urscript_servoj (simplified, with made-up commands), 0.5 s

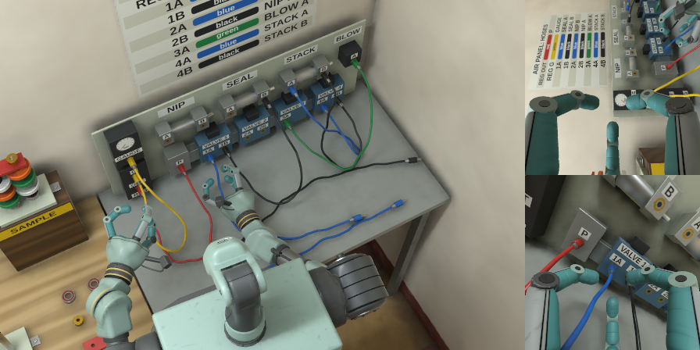R joints 13 13 -34 72 73 28 18, 617 -147 83, 99 11 -4, 11 -99 11, 42, tips 0 -29 133, 25 14 133, -25 15 132. L joints -6 6 -5 132 58 -50 10, 472 85 306, 83 -56 0, -26 -38 -89, 41, tips 0 29 132, 25 -14 132, -25 -14 133. Torso joints 510. Base. Camera -351 115 1761, 47 -19 -86, -38 -92 -1
right: servoj([0.2207, 0.2337, -0.5972, 1.2527, 1.2734, 0.4917, 0.3151])
right: rq_move(179)
right: set_thumb([0.000, -0.029, 0.133])
right: set_index([0.025, 0.014, 0.133])
right: set_middle([-0.025, 0.015, 0.132])
left: servoj([-0.1006, 0.1049, -0.0801, 2.3091, 1.0148, -0.8683, 0.1810])
left: rq_move(181)
left: set_thumb([0.000, 0.029, 0.132])
left: set_index([0.025, -0.014, 0.132])
left: set_middle([-0.025, -0.014, 0.133])
set_torso([0.510])
set_base([0.000, 0.000, 0.0000])

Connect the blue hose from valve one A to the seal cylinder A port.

right: servoj([0.1520, 0.3101, -0.7540, 1.3431, 0.8593, 0.8272, 0.4606])
right: set_middle([-0.025, 0.014, 0.133])
left: servoj([-0.0994, 0.1047, -0.0801, 2.3078, 1.0145, -0.8686, 0.1813])
left: rq_move(182)
left: set_middle([-0.024, -0.014, 0.132])
